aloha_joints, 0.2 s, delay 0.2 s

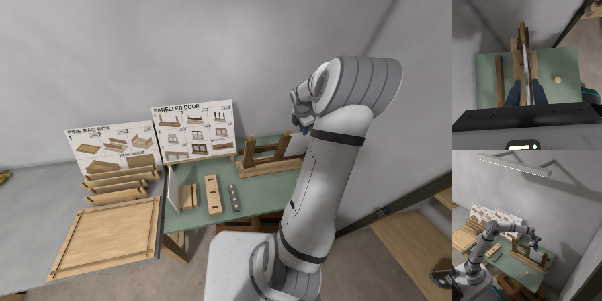R joints 12 27 96 -29 49 80, 617 -206 274, 11 -40 -91, -97 -26 0, 22. Torso joints 535. Base. Camera 3 154 766, 68 4 -73, 6 -100 0
[0.214, 0.464, 1.679, -0.511, 0.857, 1.404, 0.20, 0.535, 0.000, 0.000, 0.000]

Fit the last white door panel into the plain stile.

[0.114, 0.272, 1.802, -0.470, 0.881, 1.254, 0.31, 0.535, 0.000, 0.000, 0.000]
